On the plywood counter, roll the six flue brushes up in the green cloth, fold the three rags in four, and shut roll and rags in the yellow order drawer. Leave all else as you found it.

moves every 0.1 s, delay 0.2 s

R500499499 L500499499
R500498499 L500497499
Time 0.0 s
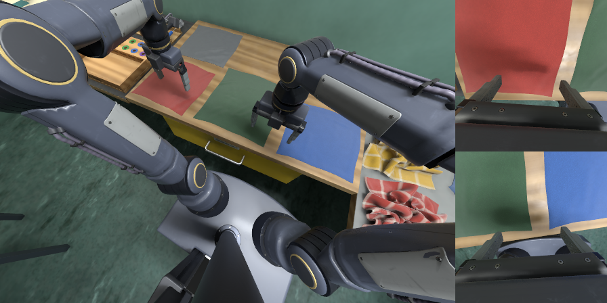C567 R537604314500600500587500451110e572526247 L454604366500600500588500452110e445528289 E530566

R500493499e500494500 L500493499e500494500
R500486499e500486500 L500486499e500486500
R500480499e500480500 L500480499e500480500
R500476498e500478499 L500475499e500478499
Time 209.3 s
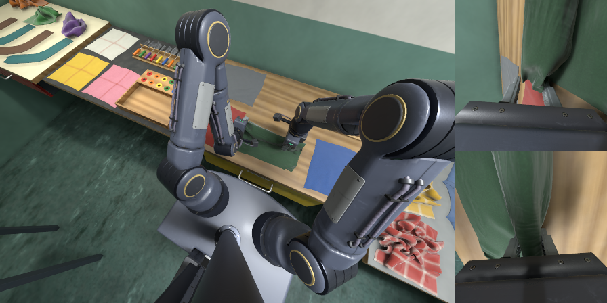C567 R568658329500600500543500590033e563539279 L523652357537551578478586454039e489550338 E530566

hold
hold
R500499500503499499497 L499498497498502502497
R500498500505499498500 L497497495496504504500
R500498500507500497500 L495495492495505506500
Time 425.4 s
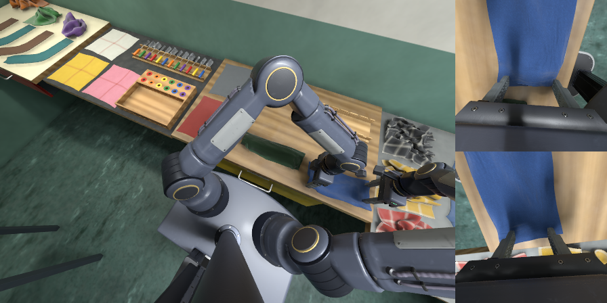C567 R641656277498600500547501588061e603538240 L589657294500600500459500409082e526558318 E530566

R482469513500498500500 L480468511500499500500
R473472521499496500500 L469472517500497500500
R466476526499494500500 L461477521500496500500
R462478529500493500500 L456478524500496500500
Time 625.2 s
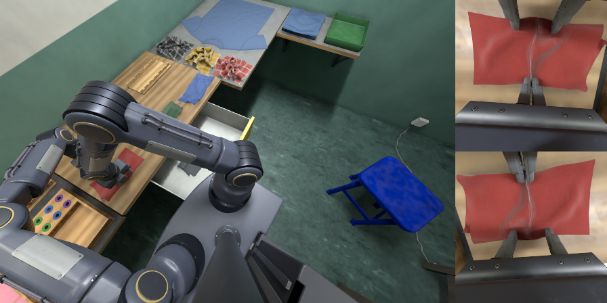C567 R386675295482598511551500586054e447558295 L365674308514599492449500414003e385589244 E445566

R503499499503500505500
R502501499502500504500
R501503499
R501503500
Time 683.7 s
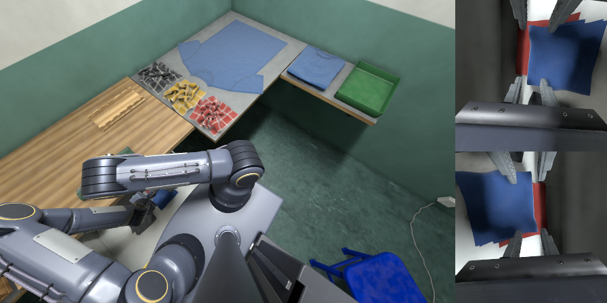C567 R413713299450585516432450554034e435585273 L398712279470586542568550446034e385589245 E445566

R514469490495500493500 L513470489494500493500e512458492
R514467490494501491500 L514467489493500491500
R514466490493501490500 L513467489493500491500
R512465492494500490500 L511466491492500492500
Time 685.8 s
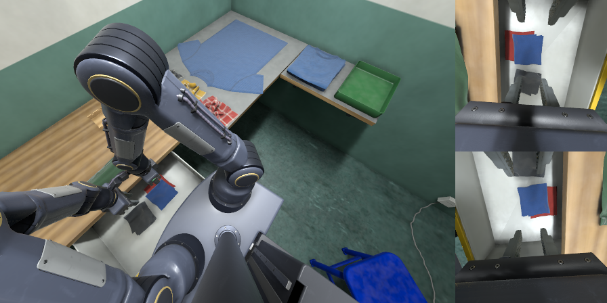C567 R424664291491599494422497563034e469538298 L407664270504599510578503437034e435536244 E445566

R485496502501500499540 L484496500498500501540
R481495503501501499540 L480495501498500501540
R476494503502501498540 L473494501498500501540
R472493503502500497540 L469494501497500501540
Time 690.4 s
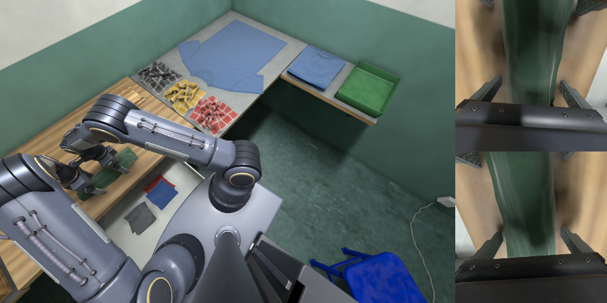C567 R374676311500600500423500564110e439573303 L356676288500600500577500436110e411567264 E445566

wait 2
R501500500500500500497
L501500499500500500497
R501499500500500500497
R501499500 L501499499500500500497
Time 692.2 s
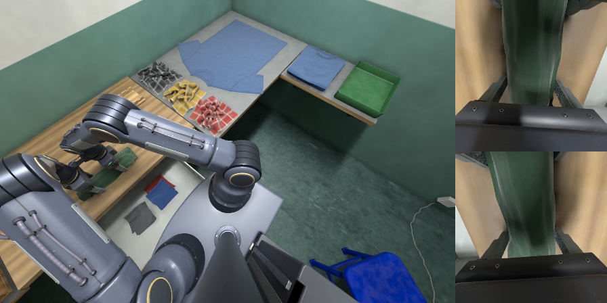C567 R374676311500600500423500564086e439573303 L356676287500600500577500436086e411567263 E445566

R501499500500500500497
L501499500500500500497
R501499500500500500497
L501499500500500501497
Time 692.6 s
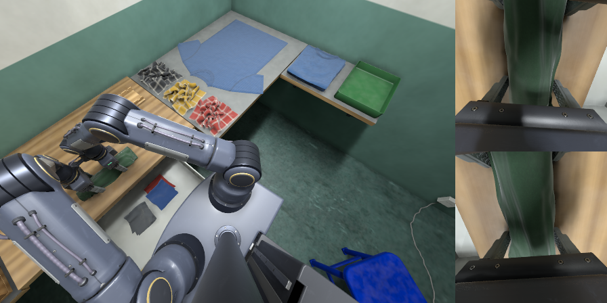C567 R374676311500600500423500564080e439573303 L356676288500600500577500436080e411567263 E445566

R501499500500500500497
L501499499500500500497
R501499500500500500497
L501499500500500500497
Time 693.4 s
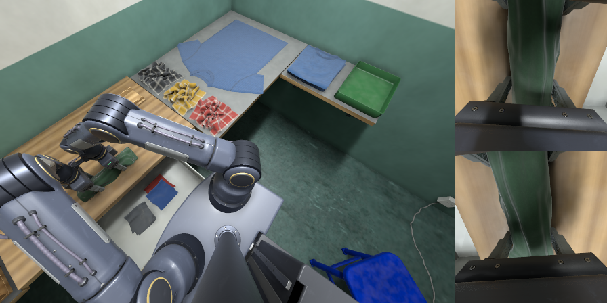C567 R374676311500600500423500564068e439573303 L356676288500600500577500436068e411567264 E445566

R501499500500500500497
L501499499500500500497
L501499499
hold
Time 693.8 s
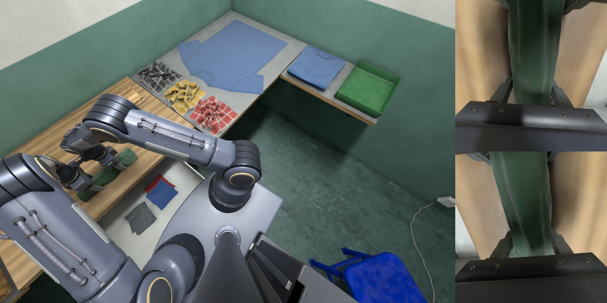C567 R374676311500600500423500564065e439573303 L355676288500600500577500436065e411567263 E445566

hold
hold
hold
hold
hold
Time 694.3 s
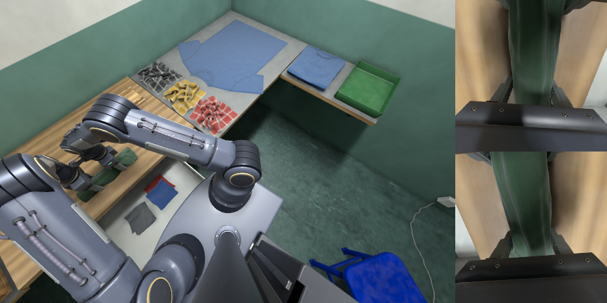C567 R374676311500600500423500563065e439573303 L355676288500600500577500436065e411567263 E445566

hold
hold
hold
hold
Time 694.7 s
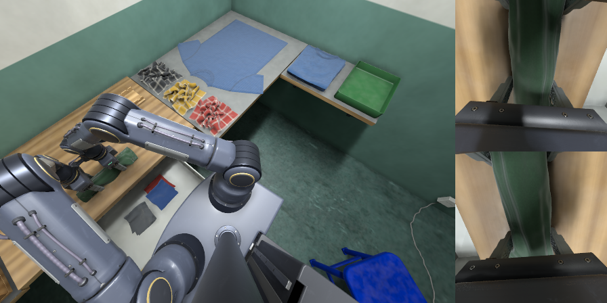C567 R374676311500600500423500563065e439573303 L355676288500600500577500436065e411567263 E445566

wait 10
R501499500500501500493 L501499500500500500493
hold
hold
R501499500500500500504 L501499499500500500504
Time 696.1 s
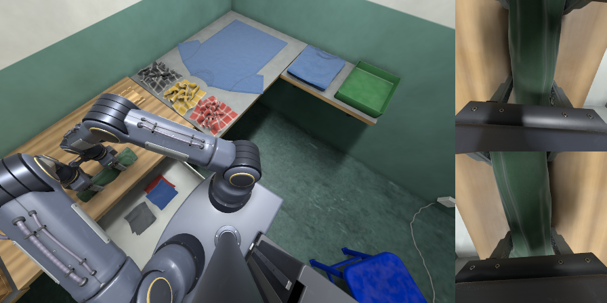C567 R374676311500600500423500564065e439573303 L355676288500600500577500436065e411567263 E445566

R500499501501500501504 L502500499500500500504
R501500499500500500504 L501499500500500500504
hold
R501499500500500500504 L501499500500500500504
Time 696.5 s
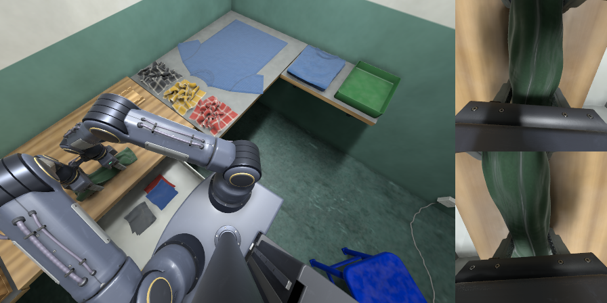C567 R374676311500600500423500564058e439573303 L356676287500600500577500436058e411567263 E445566

R501499500500500500504 L501499500500500500504
R501499500500500500504 L501499499500500500504
hold
R501500499500500500504
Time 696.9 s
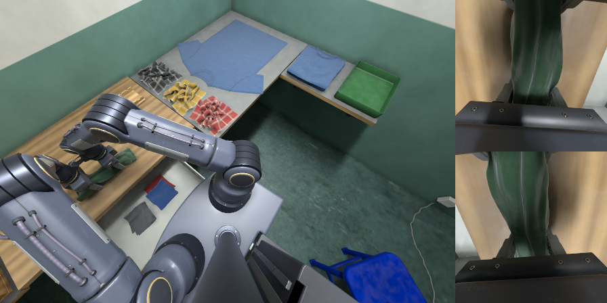C567 R374676311500600500423500564048e439573303 L355676288500600500577500436052e411567263 E445566

L501499500
R501499500500500500493 L501499500500500500493
hold
R501499500500500500493 L501499499500500500493
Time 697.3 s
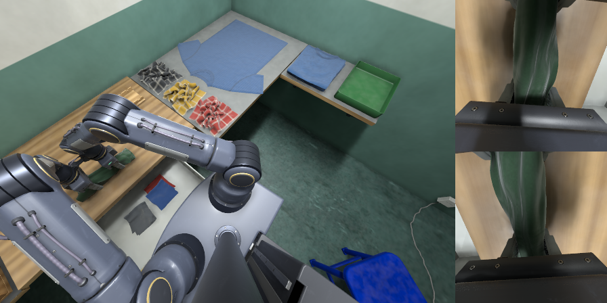C567 R374676311500600500423500564035e439574303 L355676287500600500577500436041e411567263 E445566

hold
L502500499500500500493
R501500500500501500493
R501500500
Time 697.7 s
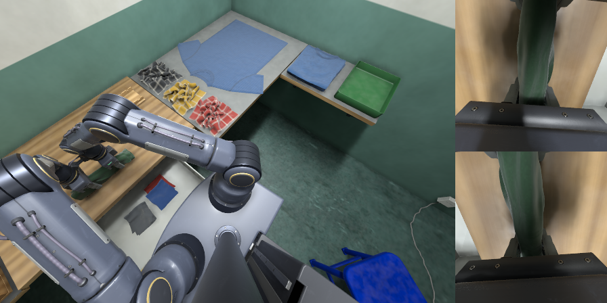C567 R374676311501600500423501563032e439574303 L355676287500600500577500437032e411567263 E445566

hold
R496499505500500501504 L499499502500500500493
L499499502500500500504
R495499506
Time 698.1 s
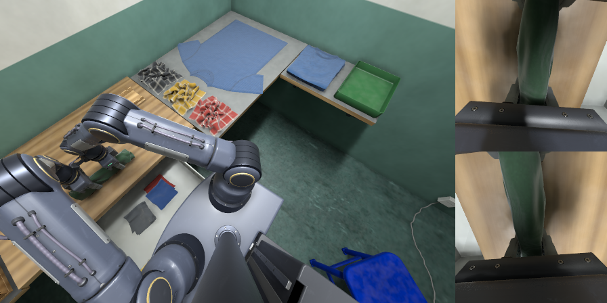C567 R375676310501600500423501564031e439573303 L355676287501600500577500436032e410567264 E445566

hold
hold
hold
hold
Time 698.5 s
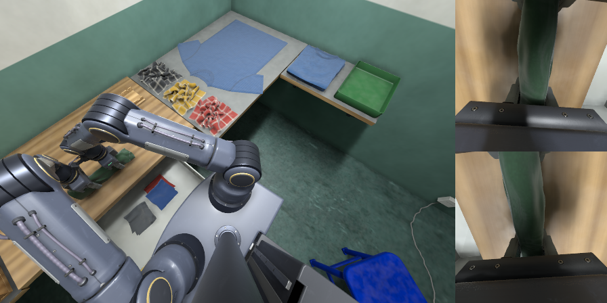C567 R374676311500600500423501564032e439573304 L355676288500600500577500437031e410567264 E445566

hold
hold
hold
hold
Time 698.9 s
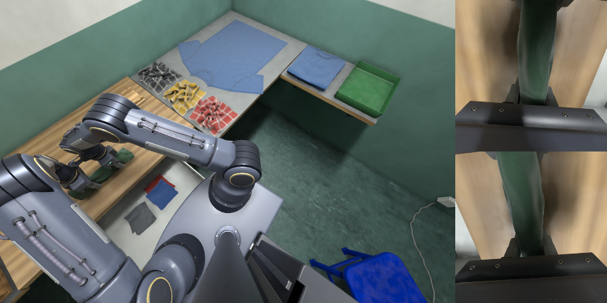C567 R374676311500600500423500563032e439573304 L355676288500600500578500437031e411567263 E445566

hold
hold
hold
hold
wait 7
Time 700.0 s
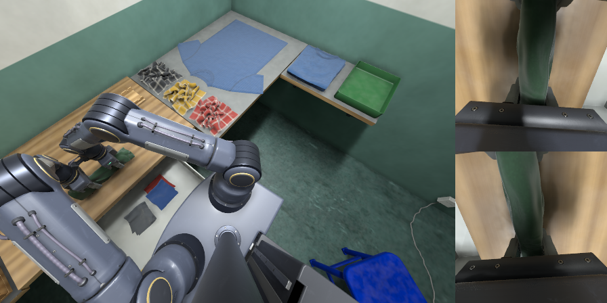C567 R375676311501600499423501564032e439573303 L355676287501600500577499437031e411567263 E445566

hold
hold
hold
hold
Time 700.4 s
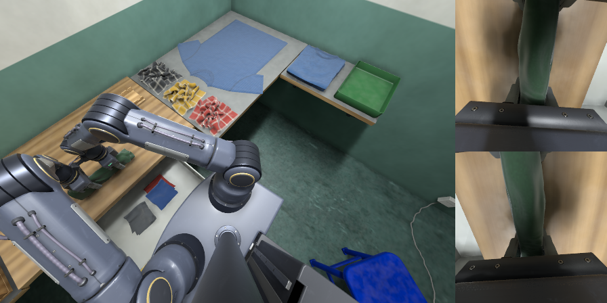C567 R375676310500600500423501564031e439573303 L355676288501600500577500436031e410567264 E445566

hold
hold
hold
hold
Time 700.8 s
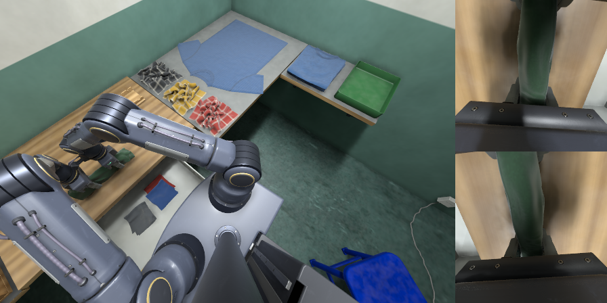C567 R374676311500600500423501563031e439573304 L355676288500600500577500437031e411567263 E445566

hold
hold
hold
hold
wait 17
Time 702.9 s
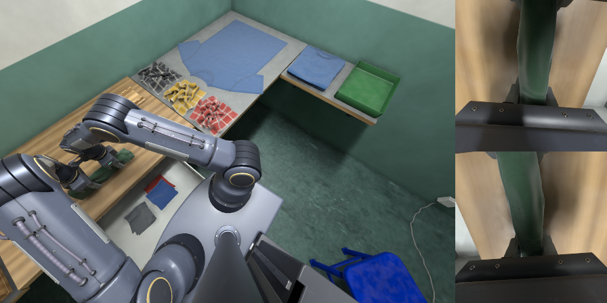C567 R374676311500600500423501563031e439573304 L355676288500600500577500437031e411567263 E445566

hold
R500499501 L501499499
R500497501 L501498499
R500496501 L502496499
R501494500 L502494499
R501492500 L502493499
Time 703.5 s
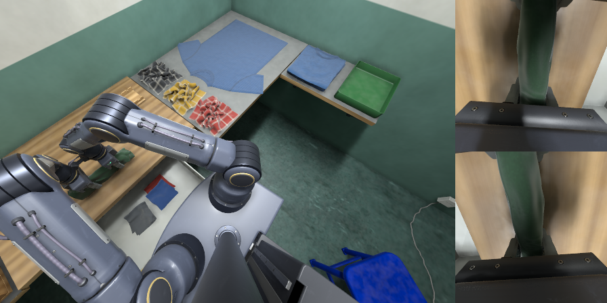C567 R374676311500600500423501563031e439573303 L355676288500600500577500437031e411567263 E445566

R500492501 L501492499
R500491501 L501491499
R500489501 L501490499
R500488501 L501488499500501500500
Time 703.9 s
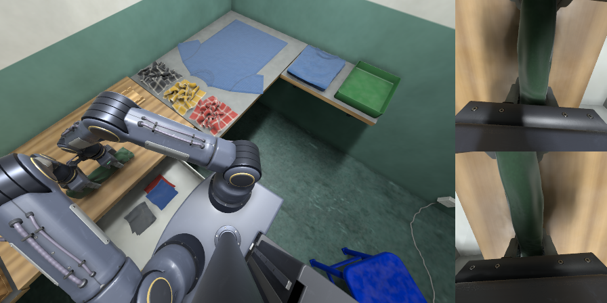C567 R374673311500600500423501563031e440572303 L355673287500600500577500437031e412565263 E445566

R500488501 L501488498
R500488501 L501489498
R500489501 L501490499
R500491501 L501491499
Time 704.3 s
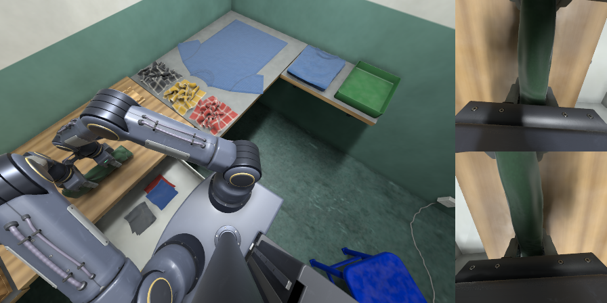C567 R374669311500600500423501563031e441569303 L355669287500600500577500437031e413562261 E445566

R500492501 L501493499
L502495498
R501497501
hold
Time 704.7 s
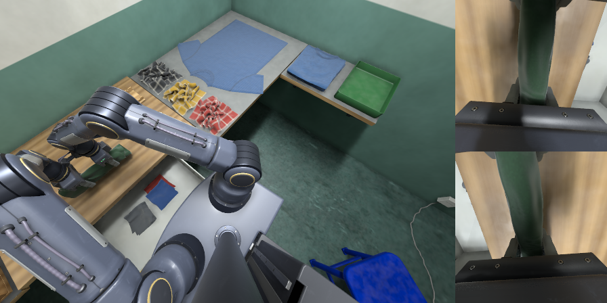C567 R374666311500600500423501563031e442568303 L355666287500600500577500437031e413561261 E445566

L501499499
hold
hold
R502498500501501501500 L503498497
R504497498 L505498495
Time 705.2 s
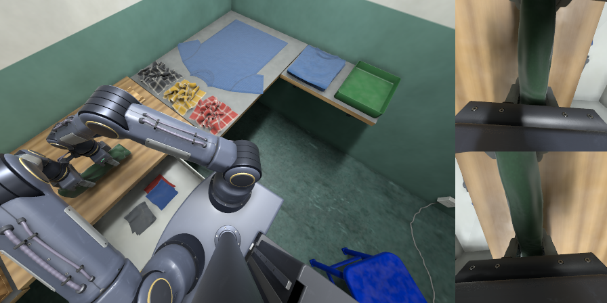C567 R374666311500600500423501563031e442568303 L355666287500600500577500437031e413561261 E445566

R506496496 L507497493
R508496495500501500504 L508496493500501501504
R510496492500501500504 L510496492500501501504
R512496491 L512496491
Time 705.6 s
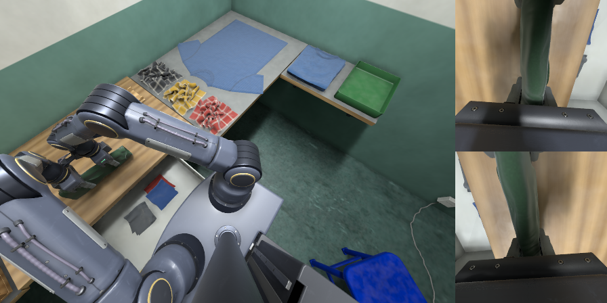C567 R376665309500600500423500564026e443565302 L358665285500600500577500436029e415559260 E445566

R514496489 L514495489500500500504e508491497
R515496488500500500504 L516494488500500499504e509490497
R518496486500500500504 L517495487
R519495485500500500504 L519496485500501500504
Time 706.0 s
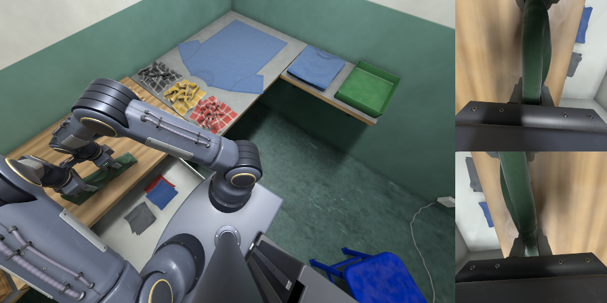C567 R382664305500600500424500565018e446560300 L363664281500600500577500436021e418554258 E445566

R520496484500500500504 L521496483
R521497483 L523497482
R522498482 L523498481
R522499482 L523499482
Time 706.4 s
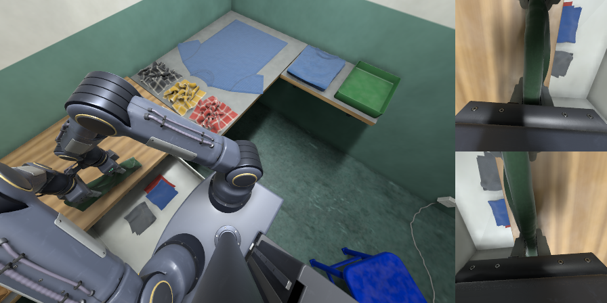C567 R390663299500600500423500564017e451554297 L371663274500600500577500436021e422548254 E445566

R522499483 L523499482
R522499483 L523499482e511489492
R522499482 L523499482
R521500483501501501500 L523500482
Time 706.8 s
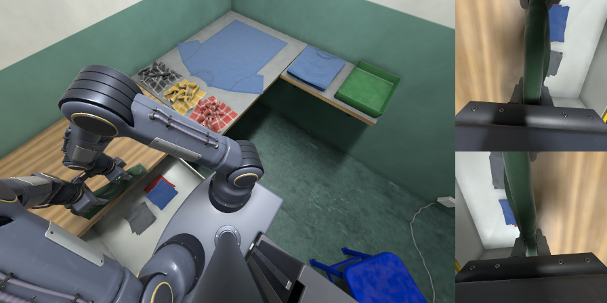C567 R399663291500600500423500564017e455549294 L380663267500600500577500436021e426543250 E445566

R521501483e509491485 L523500482501500501500
R522501482e508492486 L523501482
R521503483e507494488 L523503482
R520506484 L522506483
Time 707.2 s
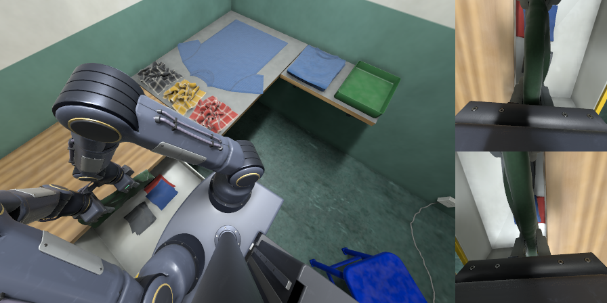C567 R408663284499600501423498564017e459545288 L389663260498600501577502437021e430538245 E445566

R520509484 L521509484
R519511484500501501500 L520511484
R518515485501501501500 L519514485501501501500
R516517487502500502500 L518517486502501502500
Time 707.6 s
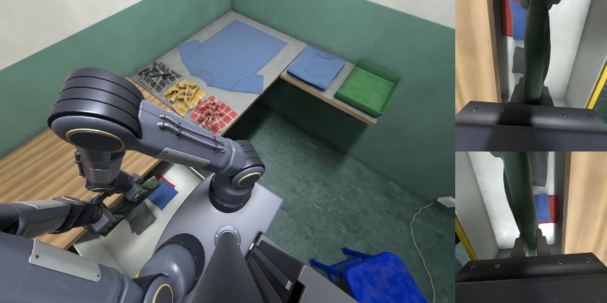C567 R416667277498600501423498564017e461543284 L397667253499600501577502437021e429537242 E445566

R514519488 L516519488502501502500
R513521489501501502500 L514521489
R511523491501501502500 L512522491501501501500
R510525492501501502500 L512524491502501502500
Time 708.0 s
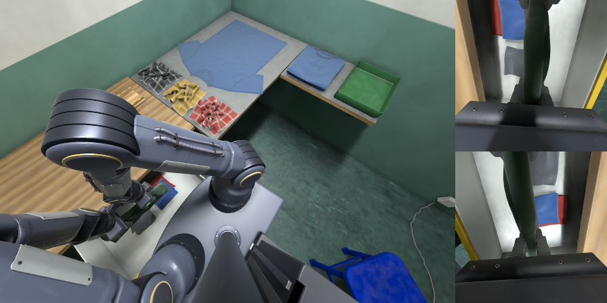C567 R423675272496600504423495564017e459546276 L404675248496600503577505436021e422540241 E445566

R510525492501501502500 L511525492502500502500
R509525493502501502500 L510525492502500502500
R508525494 L509525494
R507526495501501502500 L509526494502501501500e464533495
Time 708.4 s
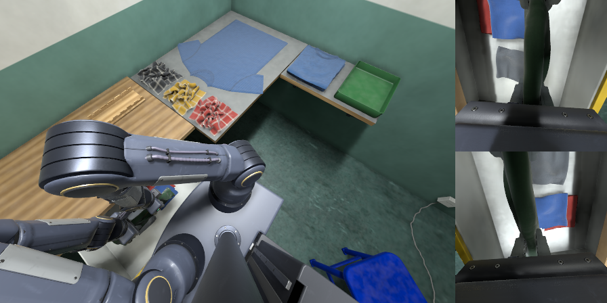C567 R427685269494600506423491564017e455552268 L408685245493600505577508437021e407549240 E445566

R506527496501501502500 L508526495502501502500e464536495
R505527496501500502500 L507526496e468538497
R505527497501500502500 L506527497502500501500e473539499
R504528498501501502500 L505528498502500501500e476540500
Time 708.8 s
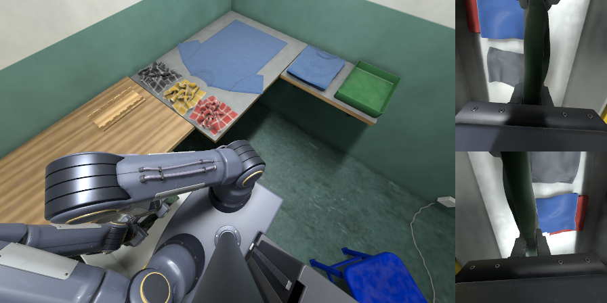C567 R429696267491599507423489563017e451562261 L410696243491599507576511436021e394563239 E445566

R502527499502501502500 L504526499502500502500e480538500
R501524500 L502524499
R501522499501501502500 L502523499502501501500
R501520500 L502520500502501501500
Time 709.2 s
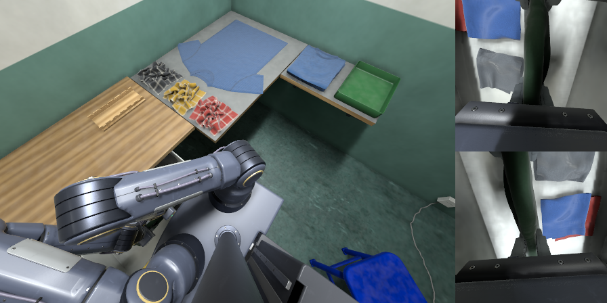C567 R431707266489599510424486563017e448572254 L412707242489599509576514437021e386578240 E445566

R501518500 L502518500
R501515501501500501500 L502515500501500501500
R500514500 L502514500
R500511500 L502511500
